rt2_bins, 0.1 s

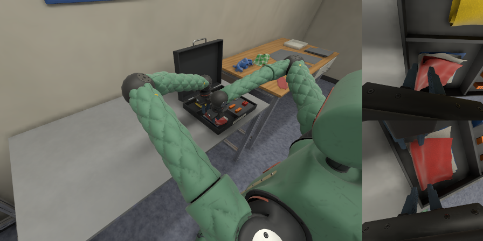R 562 -249 85, 13 -28 -95, -16 -95 25, 23. L 664 -271 76, -19 -7 -98, -17 -98 10, 25. Base. Camera 144 409 772, 54 -48 -69, -64 -77 4

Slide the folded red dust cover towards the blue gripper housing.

0 129 127 124 128 128 128 203 127 128 124 128 128 128 197 128 128 128
